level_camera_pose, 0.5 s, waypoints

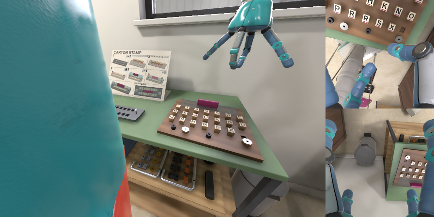R 377 -119 4, -1 100 0, -50 0 87, 126, tips 0 -73 123, 72 0 123, 0 72 123, -72 0 123. L 204 45 320, 0 100 0, 75 0 66, 26, tips 0 22 122, 96 0 108, 0 -17 121, -96 0 108. Base. Head 60 30. Camera 290, 0 50 87, 100 0 0
R594470251499600500450500587126t500500500i500500500m500500500r500500500 L551511330500600500575500566026t500500500i500500500m500500500r500500500 B500500500 E500500

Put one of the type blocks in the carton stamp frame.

L552543327501600501540499592035t500501501i501500500m500493502r499500500
